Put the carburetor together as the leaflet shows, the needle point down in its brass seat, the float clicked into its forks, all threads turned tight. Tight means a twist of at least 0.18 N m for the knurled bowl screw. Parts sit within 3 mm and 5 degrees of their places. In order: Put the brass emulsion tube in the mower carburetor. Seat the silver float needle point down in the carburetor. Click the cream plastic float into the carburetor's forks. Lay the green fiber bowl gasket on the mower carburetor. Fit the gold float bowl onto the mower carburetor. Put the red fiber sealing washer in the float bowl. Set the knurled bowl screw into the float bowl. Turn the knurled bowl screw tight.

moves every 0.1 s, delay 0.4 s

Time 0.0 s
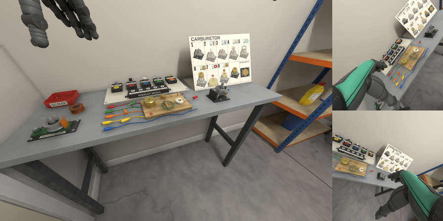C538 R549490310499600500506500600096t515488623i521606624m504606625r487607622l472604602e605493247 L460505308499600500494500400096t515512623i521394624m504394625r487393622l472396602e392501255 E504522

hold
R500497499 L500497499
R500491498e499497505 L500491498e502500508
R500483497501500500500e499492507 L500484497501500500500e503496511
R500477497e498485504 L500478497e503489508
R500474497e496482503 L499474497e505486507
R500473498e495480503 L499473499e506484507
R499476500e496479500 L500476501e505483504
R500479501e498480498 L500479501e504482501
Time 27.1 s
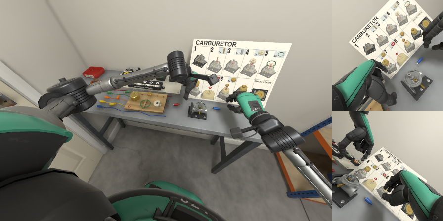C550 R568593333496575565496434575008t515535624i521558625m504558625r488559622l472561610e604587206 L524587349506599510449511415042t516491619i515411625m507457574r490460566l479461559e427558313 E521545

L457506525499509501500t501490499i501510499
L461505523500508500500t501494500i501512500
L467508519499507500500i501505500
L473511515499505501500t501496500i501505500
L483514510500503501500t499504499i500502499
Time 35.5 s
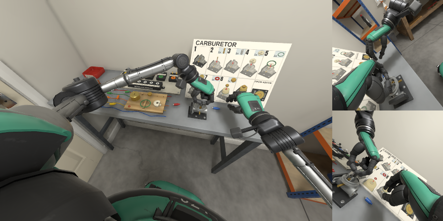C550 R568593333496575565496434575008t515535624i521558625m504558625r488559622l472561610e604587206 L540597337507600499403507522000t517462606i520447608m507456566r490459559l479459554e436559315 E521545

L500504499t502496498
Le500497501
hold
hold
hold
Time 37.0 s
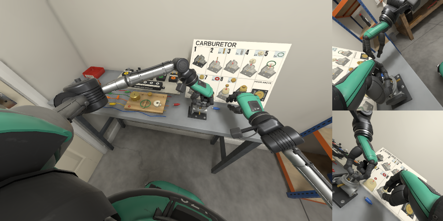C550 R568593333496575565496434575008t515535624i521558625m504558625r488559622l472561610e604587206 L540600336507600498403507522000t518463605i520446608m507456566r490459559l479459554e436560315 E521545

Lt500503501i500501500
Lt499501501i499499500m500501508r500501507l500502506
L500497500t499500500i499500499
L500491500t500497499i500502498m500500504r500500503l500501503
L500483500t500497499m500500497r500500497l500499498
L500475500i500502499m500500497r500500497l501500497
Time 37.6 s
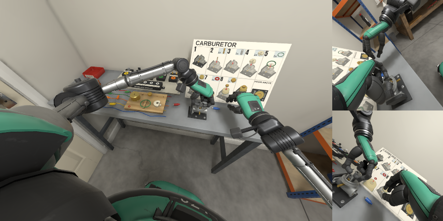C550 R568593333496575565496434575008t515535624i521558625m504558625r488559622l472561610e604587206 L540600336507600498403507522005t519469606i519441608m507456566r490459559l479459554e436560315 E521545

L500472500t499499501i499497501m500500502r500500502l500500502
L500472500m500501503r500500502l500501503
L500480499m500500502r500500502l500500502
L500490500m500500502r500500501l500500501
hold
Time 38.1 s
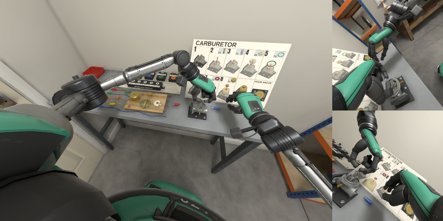C550 R568593333496575565496434575008t515535624i521558625m504558625r488559622l472561610e604587206 L540592337507600499403507522001t518466605i519443606m507457570r491460562l479461556e436558316 E521545

hold
hold
Lt500501501i500499502
Lt501507508i498490511m499500509
Lt501521516i499475517m498487533
Lt500534517i502463514m496456548
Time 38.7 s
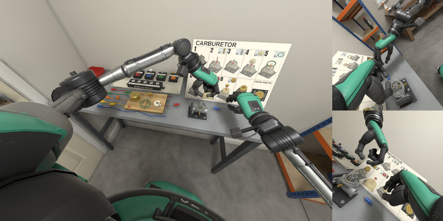C550 R568593333496576565496434575008t515535624i521558625m504558625r488559622l472561610e604587206 L540585337507600499403507522003t517466606i518439608m507457574r491460565l478461560e437555317 E521545

Lt499535509i506468505m498442539
Lt498525501i506485500m501456517
Lt498512498i505494498m503480502
Lt498506498m503489499
hold
hold
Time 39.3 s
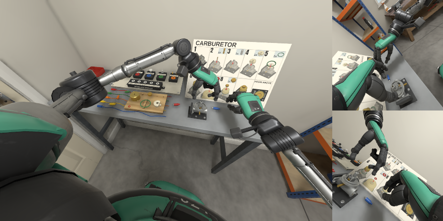C550 R568593333496575565496434575008t515535624i521558625m504558625r488559622l472561610e604587206 L540585337507600499403507522074t518499625i519401626m503420624r491460566l478461560e437555317 E521545

L491501502t500494502i500499500m500502500
L481502505500499500500t500487502i500505500m500509500
L473503508500493500500t500484501i500509500m500511500
L468504510500485501500i500509500m500511500
L465505511500475501500t500492499i500509499m500512500e460493488
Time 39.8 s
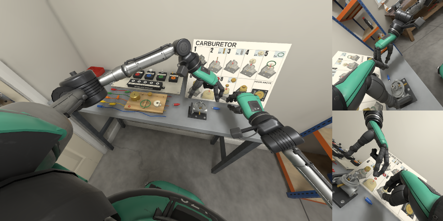C550 R568593333496575565496434575008t515535624i521558625m504558625r488559622l472561610e604587206 L540585337507600499403507522096t515512623i524399626m507394625r491460566l478461560e437555317 E521545

L465505510500469501500t500495500i500509500m500512500e458490485
L466504510500466501500t500495500i500498500m499500500
L468504509500466501500t500490500i500499500m500501500r500500499l501500498
L470504509500466501500t500498500i500501500m500503500r500500501l501500500
L471504509499465501500t500499500i500502500
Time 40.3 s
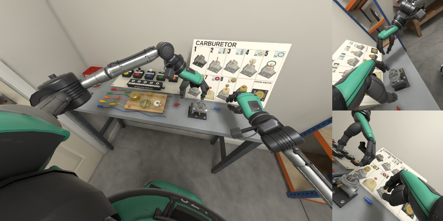C550 R568593333496576565496434575008t515535624i521558625m504558625r488559622l472561610e604587206 L526587341506600500400506500071t515495624i524410626m507409626r491460566l478461560e422554313 E521545

L471504509499465501500t500502500i500503500m500504500l500500501
L471504509499466501500i500503500
L470504510500466501500
L469505510500466501500i500498500
L469508509499468500500t500495500i500500499m500503500r499500499l500500499
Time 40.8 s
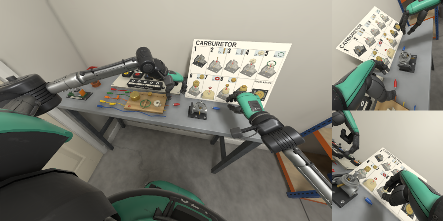C550 R568593333496575565496434575008t515535624i521558625m504558625r488559622l472561610e604587206 L508590346504600503420505441058t515488624i524413626m506416626r491460566l479461559e406550305 E521545

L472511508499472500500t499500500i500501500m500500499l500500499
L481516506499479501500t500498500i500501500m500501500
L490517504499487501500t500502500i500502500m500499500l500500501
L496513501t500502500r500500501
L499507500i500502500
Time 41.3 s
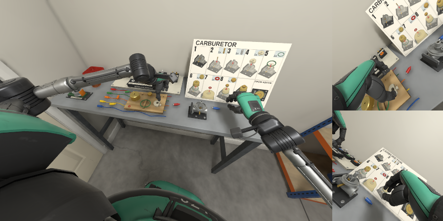C550 R568593333496575565496434575008t515535624i521558625m504558625r488559622l472561610e604587206 L492593351502600503469504405057t515488624i524414626m506418626r490460566l479461560e401550301 E521545

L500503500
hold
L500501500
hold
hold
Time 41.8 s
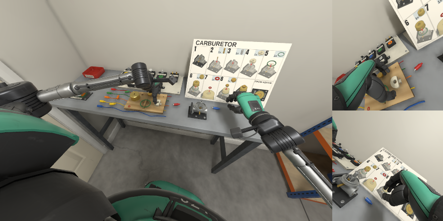C550 R568593333496576565496434575008t515535624i521558625m504558625r488559622l472561610e604587206 L486599353500600502490502401055t515488624i523417625m506418625r490460566l478461560e401552300 E521545

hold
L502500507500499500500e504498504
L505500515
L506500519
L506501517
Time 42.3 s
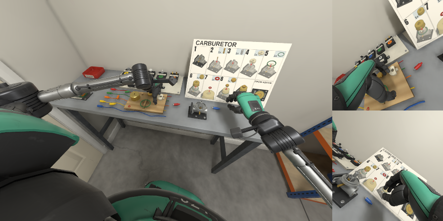C550 R568593333496575565496434575008t515535624i521558625m504558625r488559622l472561610e604587206 L486600353500600502490502401056t515488624i523418626m506418625r490460566l478461560e402552300 E521545

L504500512
L502499507
L501499503
hold
hold
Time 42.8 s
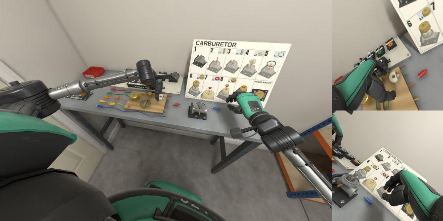C550 R568593333496576565496434575008t515535624i521558625m504558625r488559622l472561610e604587206 L489601361500600502491502400056t515489624i523418626m506418625r490460566l478461560e405553303 E521545

L500500500
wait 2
L502504505500499500500
L503509510500498500500
L503514510500498500500
L503518507
L501518504501499500500
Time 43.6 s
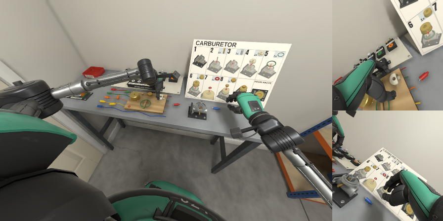C550 R568593333496575565496434575008t515535624i521558625m504558625r488559622l472561610e604587206 L489601362500600502491502400056t515489624i523418626m506418625r490460566l478461560e407553304 E521545

L500515501
L500508500
L500504500500500500500
hold
L499501500
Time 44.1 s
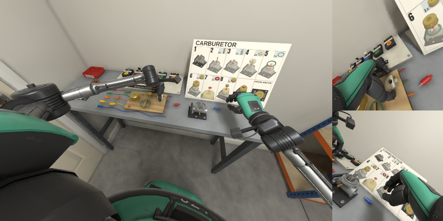C550 R568593333496576565496434575008t515535624i521558625m504558625r488559622l472561610e604587206 L490609366500600503494503400056t515489624i523418626m506418625r490460566l478461560e410557305 E521545

hold
hold
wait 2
Lt500495500i500505500m500505500
L501501499
Lt500495500i500505500m500505500
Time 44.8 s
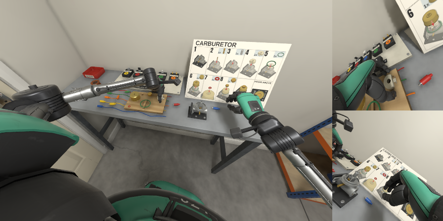C550 R568593333496575565496434575008t515535624i521558625m504558625r488559622l472561610e604587206 L490611366500600502494502400056t515489624i523418626m506418625r490460566l478461560e410558305 E521545

Lt500495500i500505500m500505500
Li500505500m500505500
Lt501496500i500506500m500505500
Lt501495500i500506500m500505500
Li500506500m500505500
Lt501500500i500503500m500501500
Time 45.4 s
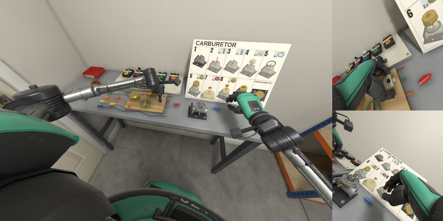C550 R568593334496575565496434575008t515535624i521558625m504558625r488559622l472561610e604587206 L491611366500600502494502400045t514485624i523425626m506425625r490460566l478461560e410558305 E521545

Lt501495499i500502499m500502499r500500499l501500499
Lt501490499i500503499m500503499r500500497l501500497
Lm500504499
L500498500t501489499i499505499r500500497l501500497
L500492500m500505499r500500497l501500497
L501483501500501500500i499506499
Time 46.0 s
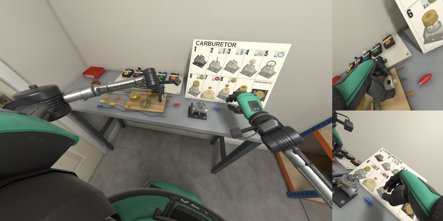C550 R568593333496575565496434575008t515535624i521558625m504558625r488559622l472561610e604587206 L491611366500600502494502400038t515483624i524431626m506430625r490460566l479461560e410558305 E521545

L501474500500504500500t500493499i500504499m500504499r500500497l500500498
L507468496500511500500r500499497l500499498
L516465491500521500500e495485502
L526470486500529500500l500499499e498487503
L535480481500534500500e504493505
